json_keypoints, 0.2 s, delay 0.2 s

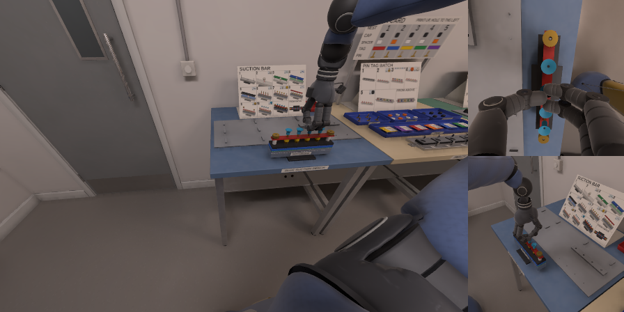R 483 -575 121, -1 0 -100, -93 38 0, 0, tips 0 -10 158, 15 5 160, -15 5 160. Base. Camera 128 -48 428, 69 -36 -63, -47 -88 0
{"arm": {"points": [483.8, -575.2, 240.9, 492.5, -579.0, 120.8, 474.0, -571.5, 120.9], "thumb": [0.0, -9.9, 157.9], "index": [15.2, 5.3, 160.0], "middle": [-15.2, 5.5, 159.9]}, "base": [0.0, 0.0, 0.000]}

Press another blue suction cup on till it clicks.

{"arm": {"points": [497.1, -538.2, 241.4, 505.8, -542.0, 121.4, 487.3, -534.5, 121.4], "thumb": [0.0, -9.5, 157.9], "index": [15.2, 5.2, 160.1], "middle": [-15.2, 6.1, 159.9]}}
